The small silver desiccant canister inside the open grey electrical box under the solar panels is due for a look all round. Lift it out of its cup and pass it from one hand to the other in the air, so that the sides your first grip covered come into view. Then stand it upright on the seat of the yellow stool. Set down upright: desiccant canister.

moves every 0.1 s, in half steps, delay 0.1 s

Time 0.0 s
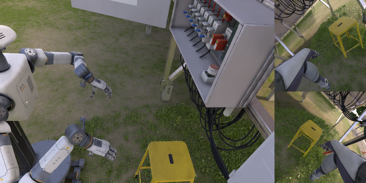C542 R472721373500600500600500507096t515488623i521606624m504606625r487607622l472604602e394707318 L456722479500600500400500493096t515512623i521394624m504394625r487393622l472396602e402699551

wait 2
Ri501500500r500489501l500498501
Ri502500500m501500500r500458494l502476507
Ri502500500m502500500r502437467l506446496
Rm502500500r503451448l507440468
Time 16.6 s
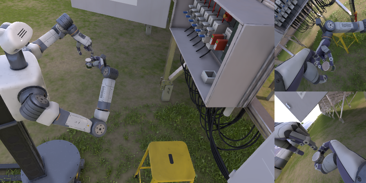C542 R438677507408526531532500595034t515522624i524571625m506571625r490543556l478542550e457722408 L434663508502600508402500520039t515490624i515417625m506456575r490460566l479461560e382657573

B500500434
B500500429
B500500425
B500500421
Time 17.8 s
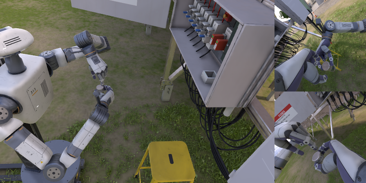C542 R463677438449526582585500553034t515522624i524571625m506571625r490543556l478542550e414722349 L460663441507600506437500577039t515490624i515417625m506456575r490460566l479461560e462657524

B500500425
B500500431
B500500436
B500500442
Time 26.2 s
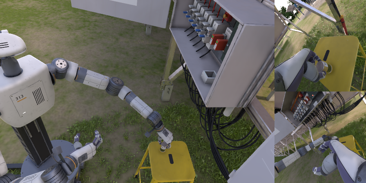C542 R458682374485526595599500516062t515508625i524586626m506585625r490540566l479539560e374719328 L564766418505600508417500556021t515478624i515429625m506455563r490458556l478458551e480699479

L500504500t502485497r500499500
L500508500
L499510498
L499510498
L500510500
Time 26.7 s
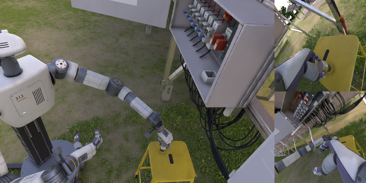C542 R458682374485526595599500516062t515508625i524586626m506585625r490540566l479539560e374719328 L564768418505600508417500556021t515478624i515429625m506455563r490457556l478458551e479700478

L500510500
L500510500
L500510500
L500500500
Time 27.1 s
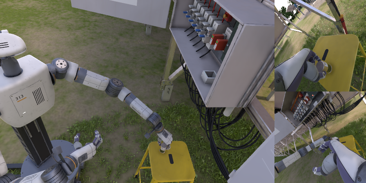C542 R457682374485526595599500516062t515508625i524586626m506585625r490540566l479539560e374719328 L564769418505600508417500556021t515478624i515429625m506455563r490457556l478458551e479700477

hold
hold
hold
hold
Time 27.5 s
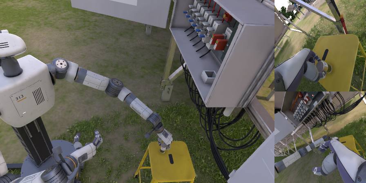C542 R458682374485526595599500516062t515508625i524586626m506585625r490540566l479539560e374719328 L564769418505600508417500556021t515478624i515428625m506455563r490457556l478458551e479700477

hold
Lt501489498i501510498
Lt500496499i500503499
Lt500501500i500499500
Lt500503500i500497500
Lt500505500i500495500
Lt500515500i500486500m500501505r500501502l500501501
Lt500512500i500489500m500502507r500502506l501502505
Lt500507500m500501507r500502506l500501504
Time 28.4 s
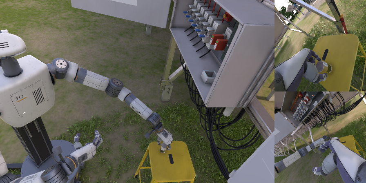C542 R458682374485526595599500516062t515508625i524586626m506585625r490540566l479539560e374719328 L564769418505600508417500556040t515491625i515416625m506457567r490459559l478460553e479700477

Li500499500m500500506r500500502
Lr500500502l500500502
L498496501m500499503r500500502
L494478502
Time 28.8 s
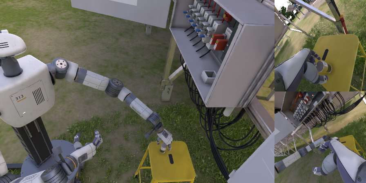C542 R458682374485526595599500516062t515508625i524586626m506585625r490540566l479539560e374719328 L564769418505600508417500556042t515492624i515414625m506457573r490459563l478460557e479700477

L487460506m500500501r500500502l500500502
L460446514r500500502
L432446524l501500501
L411456534r500500501l501500501
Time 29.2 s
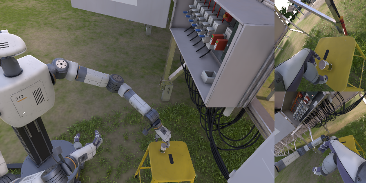C542 R458682374485526596599500516062t515508625i524586626m506585625r490540566l479539560e374719328 L556760420505600508417500556042t515492625i515414625m506457574r490459565l478460559e479697491

L404468534
L416480530l500501501
L437488521
L465494511
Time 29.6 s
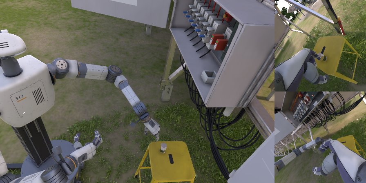C542 R457682374485526595599500516062t515508625i524586626m506585625r490540566l479539560e374719328 L540754426506600508417500556042t515492625i515414625m506457574r490459566l478461560e474694507

hold
hold
hold
hold
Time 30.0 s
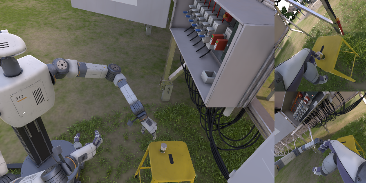C542 R458682374485526595599500516062t515508625i524586626m506585625r490540566l479539560e374719328 L538754427505600508417500556042t515492625i515414625m506457574r490459566l478461560e474694508

hold
hold
hold
hold
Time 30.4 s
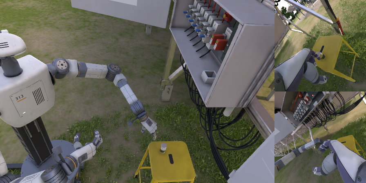C542 R458682374485526595599500516062t515508625i524586626m506585625r490540566l479539560e374719328 L538754427505600508417500556042t515492625i515414625m506457574r490459566l478461560e474694508

hold
hold
hold
hold
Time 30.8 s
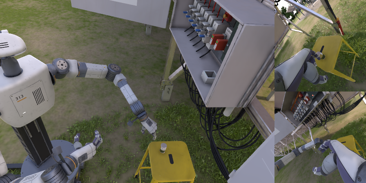C542 R458682374485526595599500516062t515508625i524586626m506585625r490540566l479539560e374719328 L538754427505600508417500556042t515492625i515414625m506457574r490459566l478461560e474694508

done
